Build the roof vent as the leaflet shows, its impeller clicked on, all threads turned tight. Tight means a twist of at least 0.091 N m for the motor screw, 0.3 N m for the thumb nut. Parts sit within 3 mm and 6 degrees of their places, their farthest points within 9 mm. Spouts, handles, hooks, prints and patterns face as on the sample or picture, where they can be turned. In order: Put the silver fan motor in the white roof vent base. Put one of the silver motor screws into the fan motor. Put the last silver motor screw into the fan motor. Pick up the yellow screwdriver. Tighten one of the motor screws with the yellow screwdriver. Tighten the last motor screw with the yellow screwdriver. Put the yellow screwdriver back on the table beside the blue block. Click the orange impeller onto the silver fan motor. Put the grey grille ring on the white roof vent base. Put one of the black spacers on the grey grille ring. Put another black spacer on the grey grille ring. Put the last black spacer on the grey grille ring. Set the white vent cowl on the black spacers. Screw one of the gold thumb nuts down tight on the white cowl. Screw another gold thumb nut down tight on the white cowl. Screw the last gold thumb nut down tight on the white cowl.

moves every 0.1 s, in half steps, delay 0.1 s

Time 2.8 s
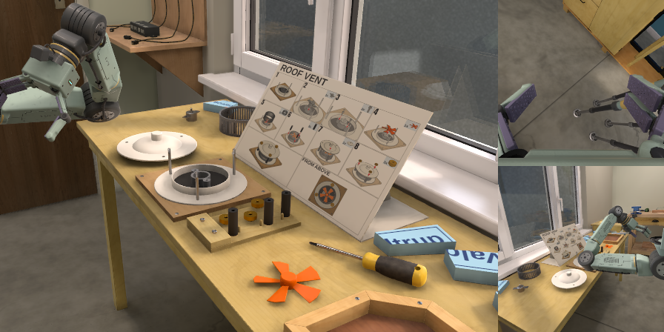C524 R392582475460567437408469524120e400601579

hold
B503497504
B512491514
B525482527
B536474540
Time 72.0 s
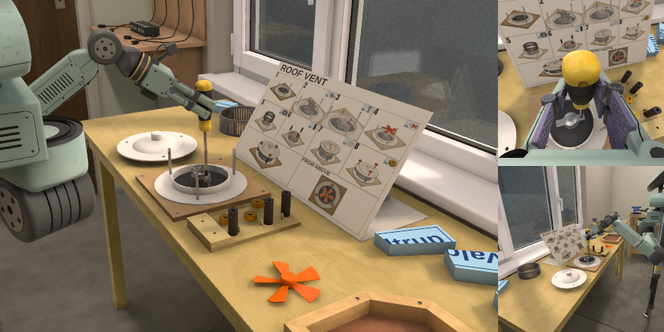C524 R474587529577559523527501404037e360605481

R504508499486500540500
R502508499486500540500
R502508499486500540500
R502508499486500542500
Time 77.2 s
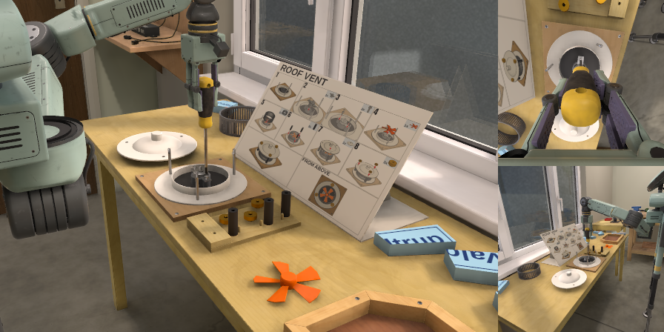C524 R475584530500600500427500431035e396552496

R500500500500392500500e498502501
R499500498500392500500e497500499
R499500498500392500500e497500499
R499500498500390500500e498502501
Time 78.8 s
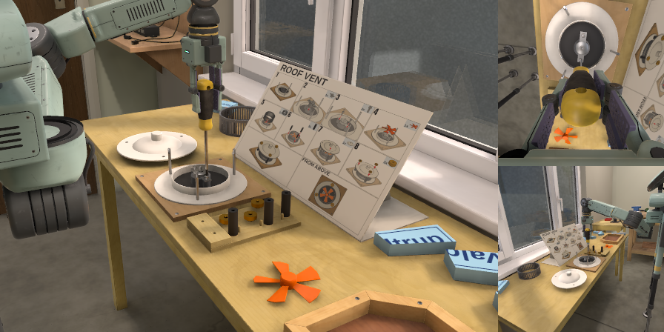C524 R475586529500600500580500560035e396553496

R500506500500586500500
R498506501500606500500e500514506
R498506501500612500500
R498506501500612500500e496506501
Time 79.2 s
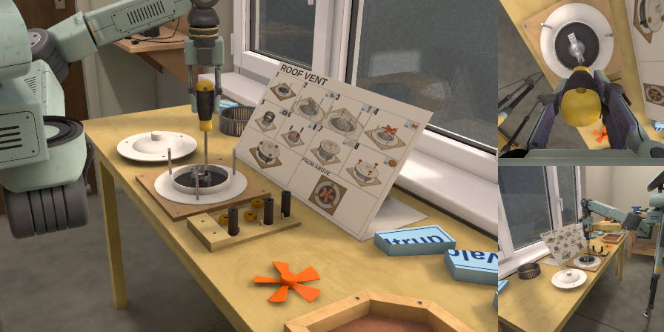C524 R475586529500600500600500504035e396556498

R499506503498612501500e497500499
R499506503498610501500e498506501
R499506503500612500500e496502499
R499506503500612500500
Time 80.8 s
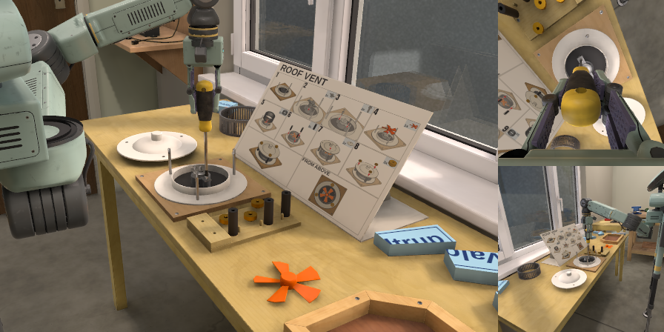C524 R475586530500600500401500510035e396557498

R502506499500612500500e499506503
R502506499500610500500e498502501
R502504499499604498500
R502504499500566500500
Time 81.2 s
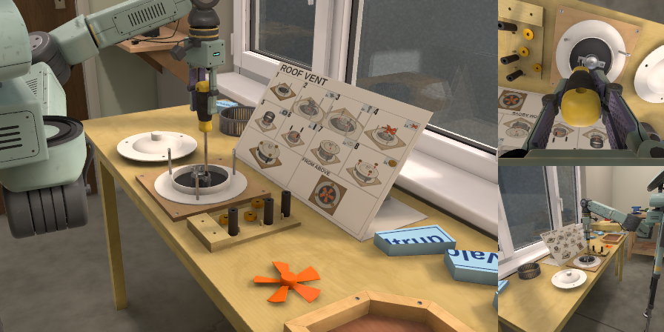C524 R475587530500600501439499579035e397558499

R500504500500524500500
hold
hold
R501494502
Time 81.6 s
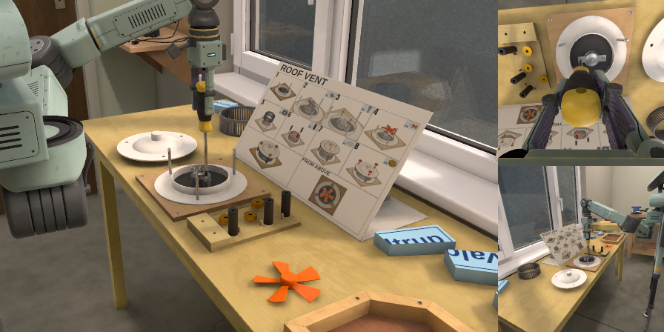C524 R475587529500600500455500590035e397560499

R501484502498494501500
R500484500500456500500
R500494500500414500500e495468485
R498500501500394500500
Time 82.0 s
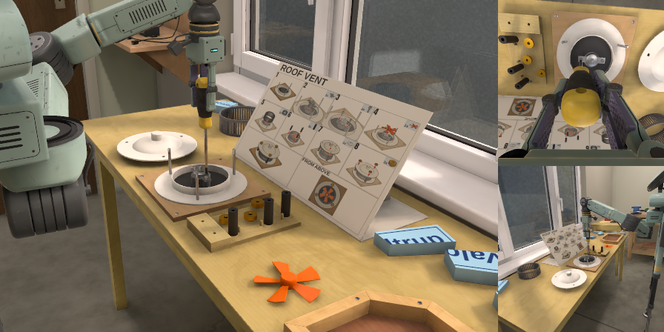C524 R475585530500600500444500583035e398558499

R498500501500390500500e494478487
R498500501500390500500e496494495
R498500501500390500500e498502501
R498500501500390500500e497500499
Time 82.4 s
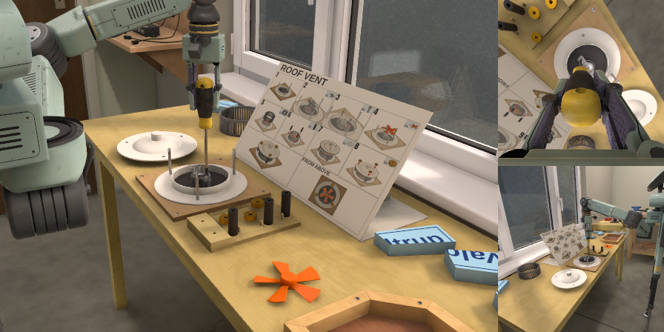C524 R475585530500600500400500506035e396553496

R498500501500394500500e497498499
R497500499500390500500e497500499
R499500498500390500500e498502501
R499500498500392500500e497498499
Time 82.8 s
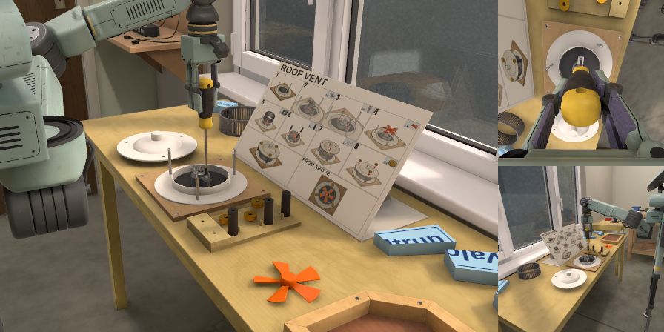C524 R474585530500600500421500439035e396553496

R500500500500390500500e499498498
R499500498500392500500e500500500
R501500497500392500500e501502502
R501500497500390500500e501502502
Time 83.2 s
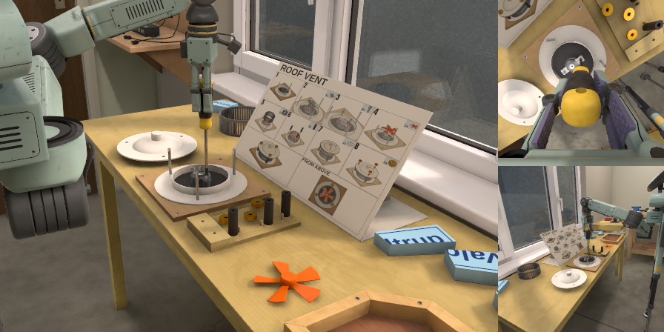C524 R474585529500600500500500400035e396553496

R499500498500390500500e500500500
R500500500500390500500e500500500
R502500499500390500500e500500500
R502500499500392500500e503502501
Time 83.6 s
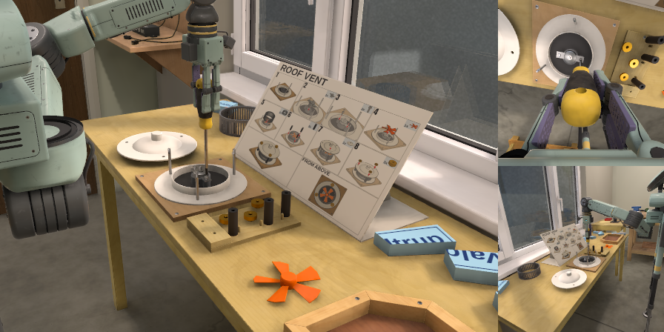C524 R475585529500600500573500432035e395553496

R501500497500390500500e502498499
R502500499500390500500e500498500
R500500500500390500500e501500502
R500502500500392500500e503502501
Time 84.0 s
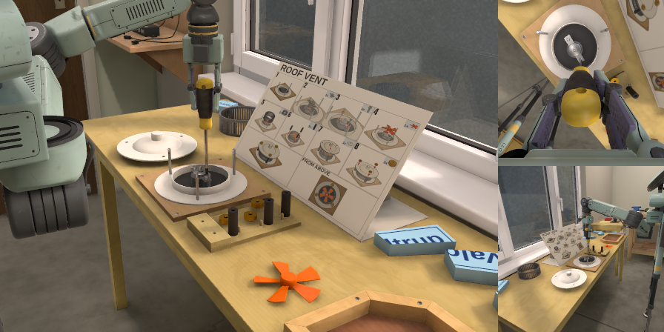C524 R475585529500600500600500507035e396553496

R502502499500398500500e502500499
R502508499500434500500
R500514500500486500500
R498512501500542500500
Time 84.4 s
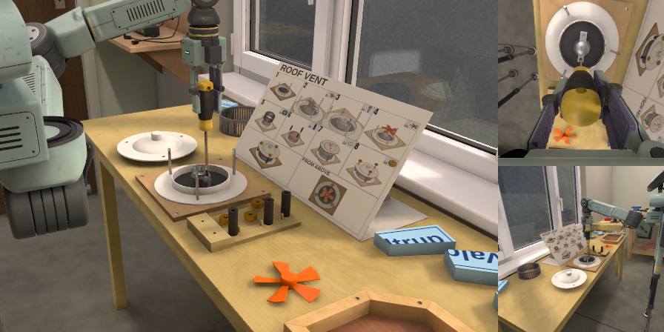C524 R475587529500600500579500561036e396553496

R500508500500586500500
R500506500498604501500e501518508
R498506501498610501500e499510504
R498506501499612498500e497510503
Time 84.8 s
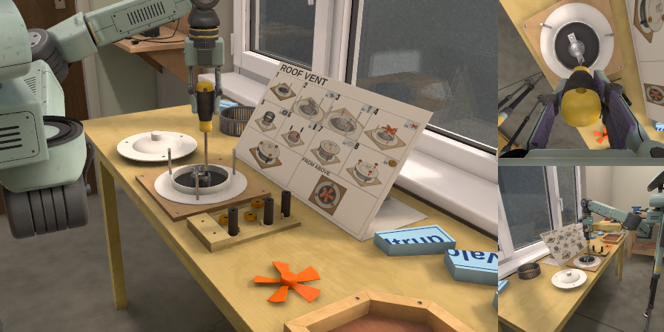C524 R475587529500600500600500504035e396556498

R499506503500612500500e496502499
R499506503498610501500
R499506503498612501500e496502499
R499506503499612498500
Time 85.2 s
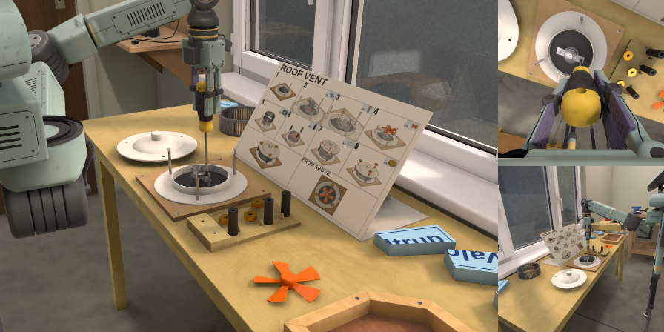C524 R475587529500600500578501438035e396557498

R499506503499612498500e496502499
R501506504500612500500e499498498
R501506504500610500500e501506502
R501506502500610500500e498502501
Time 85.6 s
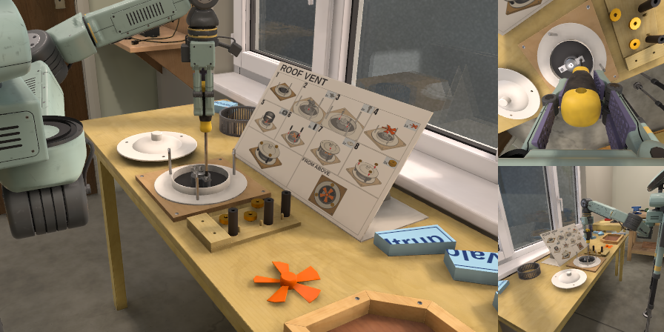C524 R475587529500600500497500400035e396557498

R501506502499612498500
R501506502499612498500e497500499
R501506504498612501500
R501506502500612500500e500500500
